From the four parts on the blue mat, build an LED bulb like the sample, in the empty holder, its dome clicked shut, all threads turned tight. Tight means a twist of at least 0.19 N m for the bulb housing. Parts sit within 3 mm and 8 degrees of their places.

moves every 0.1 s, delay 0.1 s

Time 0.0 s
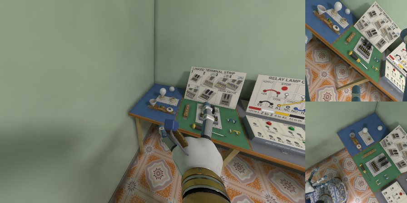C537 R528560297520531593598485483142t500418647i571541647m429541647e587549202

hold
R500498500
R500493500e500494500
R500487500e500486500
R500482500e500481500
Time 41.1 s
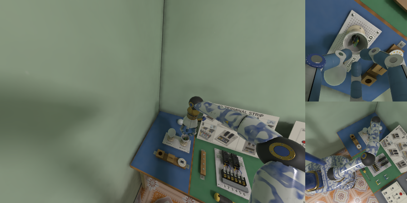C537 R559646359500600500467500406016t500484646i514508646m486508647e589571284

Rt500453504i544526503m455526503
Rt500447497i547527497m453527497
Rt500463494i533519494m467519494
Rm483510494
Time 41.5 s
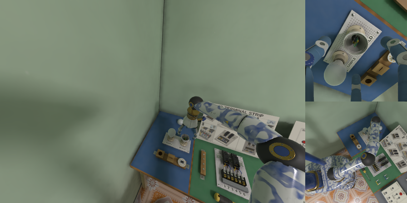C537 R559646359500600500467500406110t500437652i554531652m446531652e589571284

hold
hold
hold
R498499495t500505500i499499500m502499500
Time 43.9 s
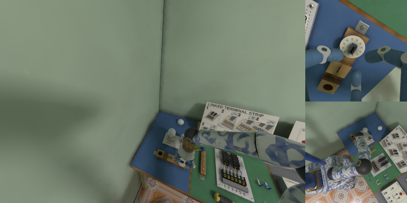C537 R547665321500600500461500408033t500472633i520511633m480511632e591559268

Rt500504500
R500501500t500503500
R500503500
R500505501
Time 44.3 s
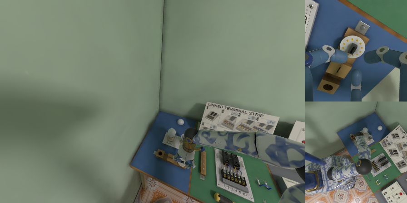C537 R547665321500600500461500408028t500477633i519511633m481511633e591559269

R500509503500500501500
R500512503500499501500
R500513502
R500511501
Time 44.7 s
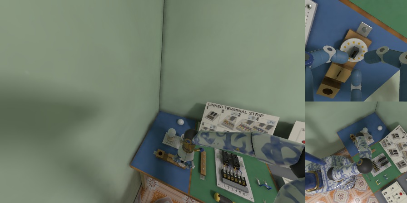C537 R547669322499600500462500408028t500478633i519511633m481511633e592561271

R500508501e503506505
R500506500
R500504500
R500503500
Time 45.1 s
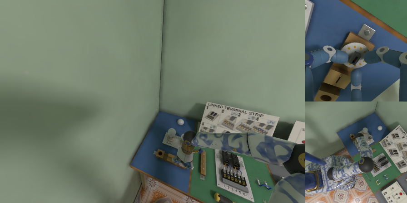C537 R547673323499600500462500408028t500478633i519511633m481511633e593563274

hold
hold
hold
Rt500505500i496497500m504498500
R500499499
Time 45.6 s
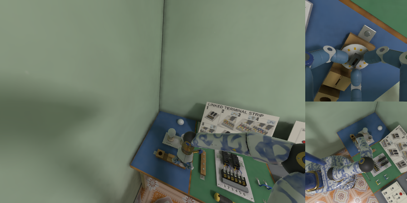C537 R547674323499600500462500408027t500478633i519511633m481511633e593564274

R500499499500501500500t500504500i495497500m504498500
Rt500504500i495498500m504497500
Rt500501500i499500500m502499500
Rt500503498i495498497m505497497
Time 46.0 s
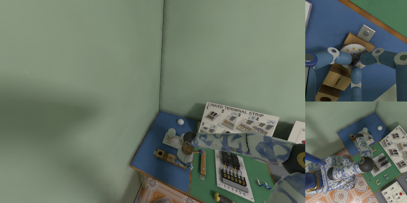C537 R547674322499600500461500408015t500484633i513508633m486508633e593564274

Rt500507495i490494493m510495493
Rt500506496i492495494m508495494
Ri491495494m509495494
Ri490494493m509495493
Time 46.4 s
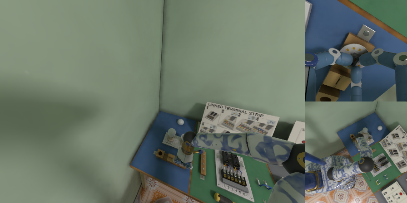C537 R547674322499600500461500408013t500485632i512507632m487507632e593564274

R500499500t500506496m510494493
R500495500t500507496i489493492m511494492
R500490500
R500481501t500508495i488493490m512493491
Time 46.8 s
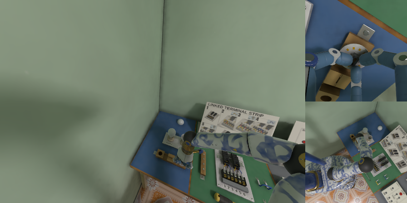C537 R547672322499600500461500408013t500485632i512507632m487507632e593563273

R501473503
R503470507t500509494i486492489m513492490
R504471512m514492489
R507473522500499500500t500510494i485491488
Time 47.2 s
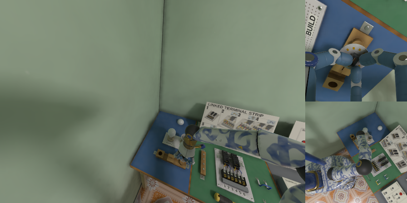C537 R548661325499600500461500408013t500485632i512507632m487507632e592559268

R511478532t500510493m515491488
R513487540500499500500
R514494545
R515499546500499499500
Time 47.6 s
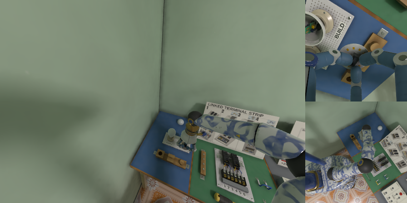C537 R553653340499600500462500407013t500485632i512507632m487507632e592562272

R514502544500498499500
R511504534
R507506522501499499500
R504505511
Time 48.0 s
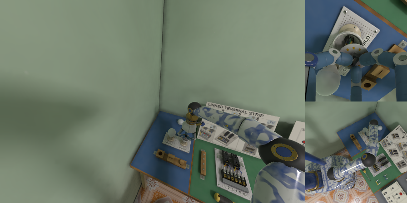C537 R558653356499600499464499407013t500485632i512507632m487507632e591572283

R501505504
hold
hold
R501500500501500500500
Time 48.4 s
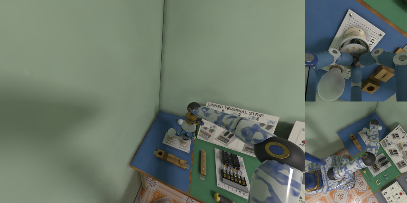C537 R559655358500600500465500406013t500485632i512507632m487507632e590574286

hold
R500499500
hold
hold
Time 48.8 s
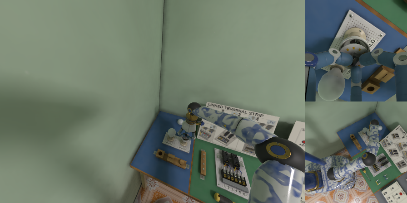C537 R559655358500600500465500406013t500485632i512507632m487507632e591573285

R500501500
R500503500e503504501
R500504499
R501504499500499500500
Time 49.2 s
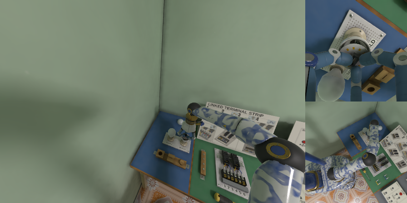C537 R559656358500600500465500406013t500485632i512507632m487507632e591574285

R501504499t500509494i484492487
R500504500
R500504500
R500504500
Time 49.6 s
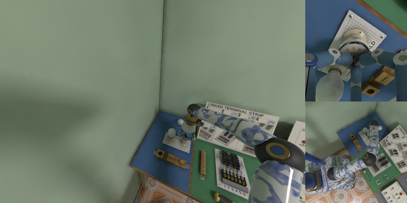C537 R559658358500600501465500406013t500485632i512507632m487507632e592575286

R500504499
R500504499
R500505500
R500499500
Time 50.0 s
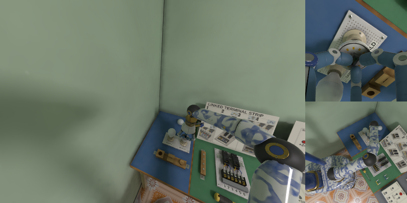C537 R559659358500600501465500406013t500485632i512507633m487507632e592576286

hold
hold
hold
hold
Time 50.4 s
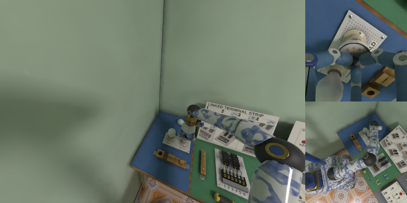C537 R559659358500600500465500406013t500485632i512507633m487507632e592575286

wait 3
R500500499
R500501499
R500503499
R500503500
R500503500
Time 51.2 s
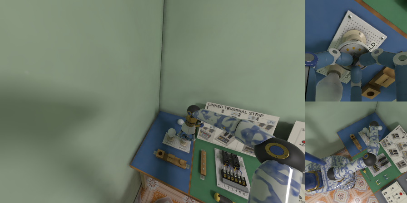C537 R559660358500600500465500406013t500485632i512507633m487507632e592576286

R500503500
hold
R500501500
hold
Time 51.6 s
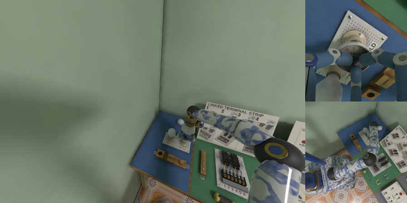C537 R559661358500600500465500406013t500485632i512507632m487507632e592576286

hold
Rt500505497i490495493m509495494
R500501500500501500500t500501500i499499500m501499500
Rt500499500i501500500m499500500
R500500500t500498500i502501500m498501500
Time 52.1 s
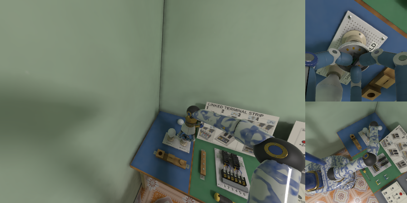C537 R559661358500600500465501406013t500485632i512507632m487507632e592576286

R500498500
R500494500500499500500
R500486500i501501500
R500478500i501501500
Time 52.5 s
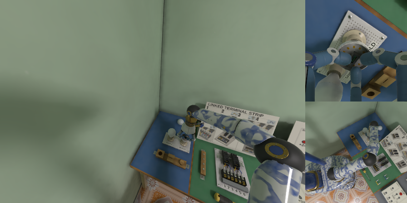C537 R559659358500600500465500406017t500483632i514508632m485508632e592575286

R501473499
R501474500m500501500
R500480500t500500501
R500488500
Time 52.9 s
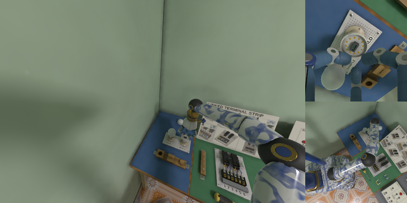C537 R559648358500600501466501406018t500483632i515509632m485508633e590571284

hold
R500499500
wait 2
Rt500497502i503501502m497501502
Rt500484511i514508511m486508511
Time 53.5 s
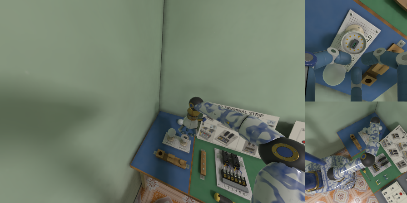C537 R559646358500600500465500406018t500483633i515509632m485509633e590570283

Rt500465516i534520517m465520517
Rt500447512i548527512m452527512
Rt500456503i542524502m458524502
Rt500470497i525514497
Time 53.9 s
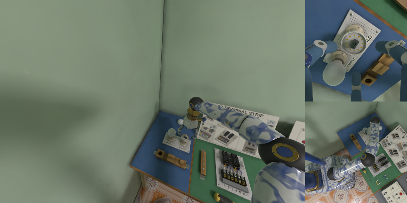C537 R559646358500600500465500406090t500448650i546527650m454527650e590570283

Rt500487497m490506497
hold
hold
R501499506501499500500t500510500i495497500m505497500
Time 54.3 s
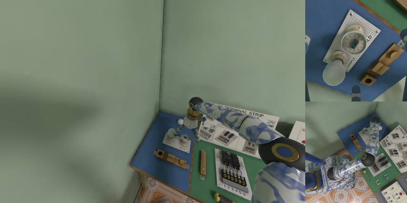C537 R559646358500600500465500406142t500418647i571541647m429541647e590570283

R502498513503498500500t500513500i490495500m510494500
R502499523506496500500t500511500i491495500m510494500
R503500533508495499500t500507499i491495499m509495499
R504505538509494498500t500505500i491495500m509495500
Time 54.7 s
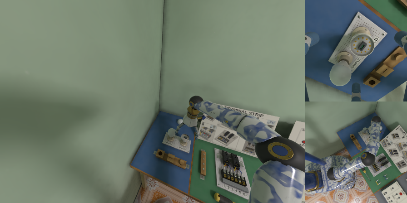C537 R560645364500600505469505405126t500430647i562536647m438536647e589572285

R504511539510493498500t500505500i491494500m510494500
R504516538511493498500t500506500i490494500m510494500
R504520536511493498500t500507500i491494500m510494500
R504521535511493498500t500507500i490495500m510494500
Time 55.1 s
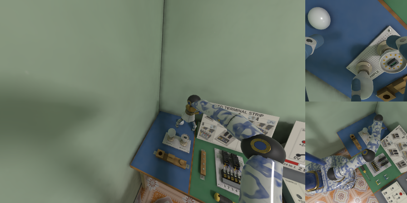C537 R562651383501598520480520404101t500438647i549528647m451528647e586582294

R504521535511494497500t500508500i490494500m509495500
R503519533510494497500t500508500i496498500m504498500
R502516527509495498500t500508500i496497500m504498500
R502511519507497498500t500508500m502499500
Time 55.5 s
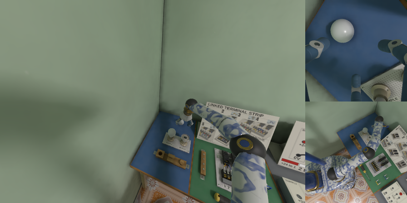C537 R563658396502595532489532406082t500447647i540523647m460523647e584589298

R501507511504498499500t500500499i496497499m504498499
R500503505t500507499i488493498m512493498
R501501502t500501500i499500500m501500500
R501500500501500500500t500510499i492496498m508496498
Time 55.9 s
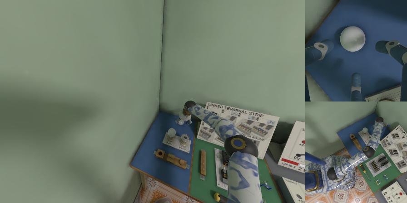C537 R563662402502592538492538408070t500453646i535520646m465520646e583592300

Rt500501501i505504501m494503501
R500499500
hold
Rt500499500
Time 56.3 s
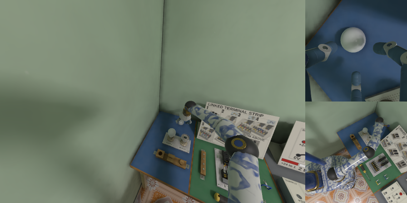C537 R564662402502592539492539408067t500457647i535521646m465520646e583592300

R501502502
R501506505i501500500
R502512510
R502515512
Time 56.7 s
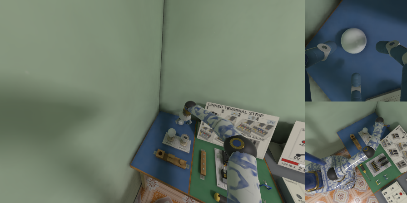C537 R564664404502592539492539408071t500456647i538522647m462522647e582595302

R501517511
R501515509
R501513507
R501511505
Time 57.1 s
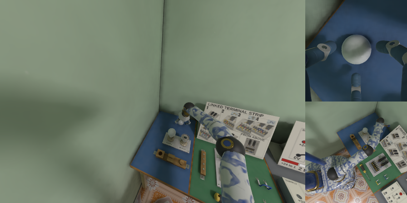C537 R564670408502592538492538408071t500456647i538522647m462522647e579601305

R500507503
R500504502
hold
hold
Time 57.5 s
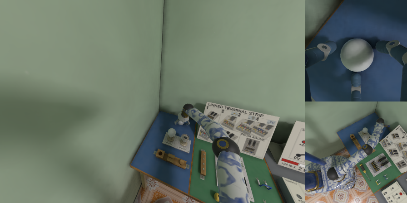C537 R565674410502592539492539408071t500456647i538522647m462522647e577604306

hold
R500500499t500506500i495497500m505497500
R501501499t500512500i490494500m510495500
Rt500513500i489494500m511494500
Rt500503499i496498499m504498499
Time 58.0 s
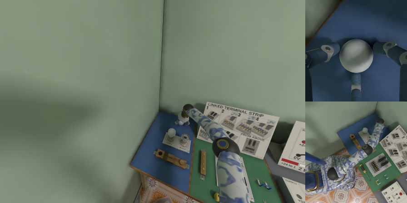C537 R565674409502592539492539408057t500465647i532518647m468518647e577604306

Rt500506498i491495497m509495497
Rt500512496i485491495m515491495
Rt500514496i483490494m517490494
Ri484491494
hold
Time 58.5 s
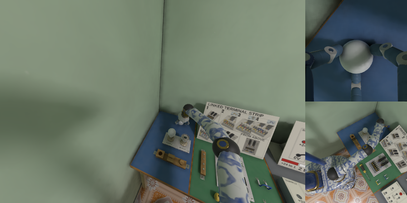C537 R565674409502592539492539408049t500468646i528516646m471516646e578604306

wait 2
R500494500
R500486499
R500475497
R499467494
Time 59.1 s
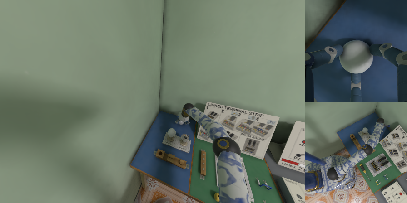C537 R565671409502592539492539408049t500468646i528516646m471516646e578603306

R498464488
R498463481
R497468471
R495475462
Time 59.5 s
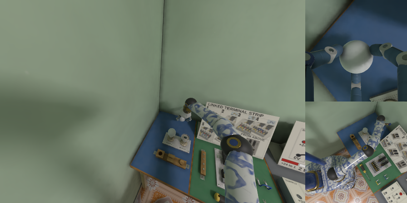C537 R564655403503592539492539408049t500468646i528516646m471516646e584587298

R494483456
R495491453
R494496451
R494499451e512473467
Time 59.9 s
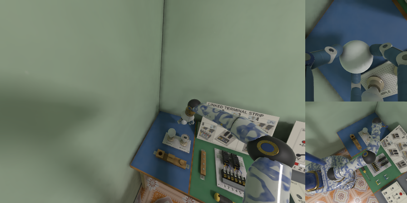C537 R562648386503592540492540409049t500468646i528516646m471516646e590575287

R494501451e509476468
R494501452e505476468
R495503461e502482475
R497505473e501489484
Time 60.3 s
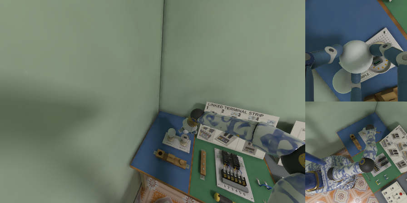C537 R560648365503592540492540409049t500468646i528516646m471516646e593563272

R498505487e501496493
R499505495e501500499
Re501501501
hold
